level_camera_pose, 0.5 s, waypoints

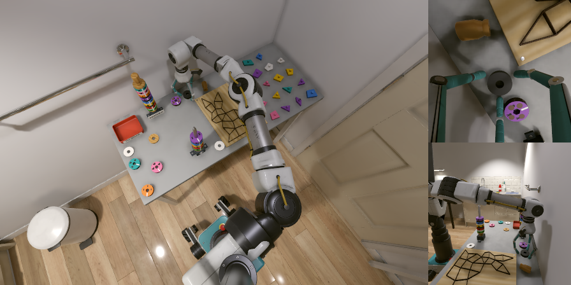R -149 948 652, 0 100 1, -42 1 -91, 64, tips 0 -38 199, 34 20 200, -33 19 199. Camera 1721, 0 93 36, 100 0 0
R463737413500600501458501409064t500500500i500500500m500500500

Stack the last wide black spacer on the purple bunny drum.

R463737413500600501458501409052t500508499i491494499m508495499
